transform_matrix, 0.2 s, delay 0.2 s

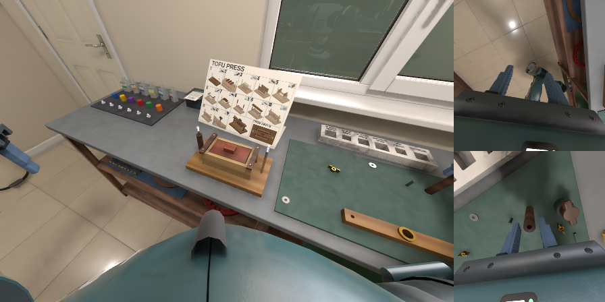R 311 -714 105, 1 0 -100, -69 -72 -1, 34. L 328 429 218, -1 -1 -100, 42 -91 0, 60. Base. Camera 109 -6 478, 69 -6 -72, -8 -100 0
right matrix: 0.725 -0.689 0.006 0.311 -0.689 -0.725 0.003 -0.714 0.002 -0.006 -1.000 0.105; gripper: 0.034
left matrix: 0.906 0.424 -0.005 0.328 0.424 -0.906 -0.007 0.429 -0.008 0.004 -1.000 0.218; gripper: 0.060
base: 0.000 0.000 0.000

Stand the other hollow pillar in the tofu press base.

right matrix: 0.726 -0.688 0.008 0.311 -0.688 -0.726 0.004 -0.714 0.003 -0.009 -1.000 0.087
